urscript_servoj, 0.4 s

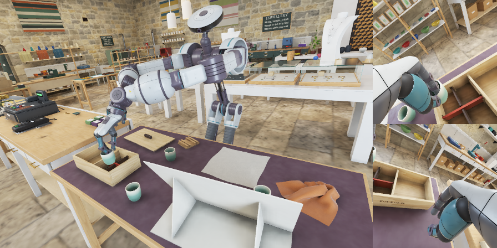R joints 102 50 -88 110 46 -82 83, 752 -209 1015, 0 -1 -100, 94 -34 0, 24, tips 21 36 153, 29 80 154, 6 80 154. L joints 110 21 -102 70 59 -62 69, 939 40 999, 0 0 -100, -99 -14 0, 2, tips 22 -45 153, 31 -66 155, 6 -69 154. Torso joints 501. Base. Camera 1232 877 1421, -64 -66 -39, -68 73 -11
servoj([1.7719, 0.8677, -1.5388, 1.9126, 0.8067, -1.4303, 1.4519]) # right
rq_move(203) # right
set_thumb([0.021, 0.036, 0.153]) # right
set_index([0.029, 0.080, 0.154]) # right
set_middle([0.006, 0.080, 0.154]) # right
servoj([1.9243, 0.3620, -1.7781, 1.2257, 1.0370, -1.0804, 1.2117]) # left
rq_move(251) # left
set_thumb([0.022, -0.045, 0.153]) # left
set_index([0.031, -0.066, 0.155]) # left
set_middle([0.006, -0.069, 0.154]) # left
set_torso([0.501])
set_base([0.000, 0.000, 0.0000])

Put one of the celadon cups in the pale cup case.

servoj([1.7725, 0.8663, -1.5391, 1.9142, 0.8055, -1.4333, 1.4537]) # right
rq_move(204) # right
servoj([1.9070, 0.3847, -1.7837, 1.2661, 0.9675, -1.0474, 1.2749]) # left
rq_move(255) # left
set_thumb([0.025, -0.071, 0.143]) # left
set_index([0.029, -0.047, 0.147]) # left
set_middle([0.006, -0.061, 0.150]) # left
set_base([0.000, 0.000, -0.0001])
